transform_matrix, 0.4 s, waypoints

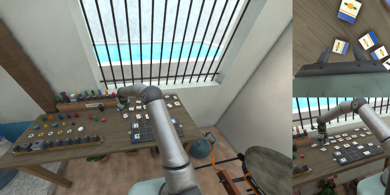R 644 240 50, 2 4 -100, 76 -65 -1, 66. Camera 17 138 704, 77 -11 -63, -14 -99 0
matrix: 0.654 0.757 0.022 0.644 0.755 -0.654 0.043 0.240 0.047 -0.011 -0.999 0.050; gripper: 0.066

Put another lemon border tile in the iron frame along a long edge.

matrix: 0.902 0.426 0.072 0.721 0.424 -0.905 0.036 0.287 0.081 -0.002 -0.997 0.033
